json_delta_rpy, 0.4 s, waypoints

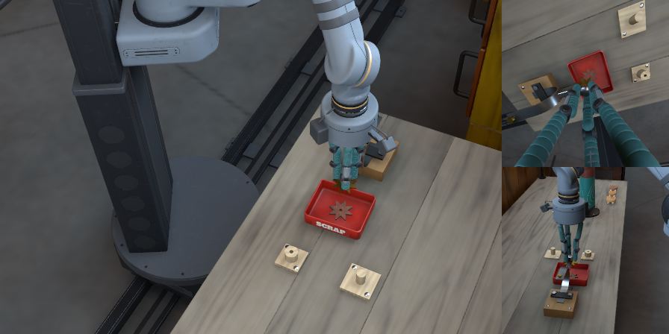R 401 -340 103, 0 1 -100, -8 -100 -1, 20. Base. Camera 280 -1242 1212, -4 64 -76, 100 -1 -6

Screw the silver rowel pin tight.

{"arm": {"position": {"x": 0.1, "y": 0.1, "z": 0.0}, "grip": 0.25}, "base": {"forward": -0.1, "left": -0.1, "turn_left": 0.0}}
